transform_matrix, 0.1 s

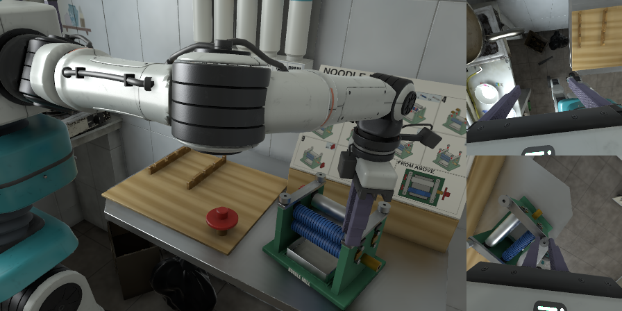R 269 -664 170, 0 0 -100, -93 -37 0, 23. L 331 230 406, 0 0 -100, 0 -100 0, 128. Base. Camera -250 -695 578, 77 42 -47, 49 -87 2
right matrix: 0.369 -0.929 0.000 0.269 -0.929 -0.369 0.004 -0.664 -0.003 -0.002 -1.000 0.170; gripper: 0.023
left matrix: 1.000 0.002 0.000 0.331 0.002 -1.000 0.000 0.230 0.000 0.000 -1.000 0.406; gripper: 0.128
base: 0.000 0.000 0.000

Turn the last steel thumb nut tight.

right matrix: -0.094 -0.996 0.002 0.268 -0.996 0.094 0.003 -0.665 -0.004 -0.002 -1.000 0.170; gripper: 0.012
left matrix: 1.000 0.001 0.000 0.331 0.001 -1.000 0.000 0.230 0.000 0.000 -1.000 0.406
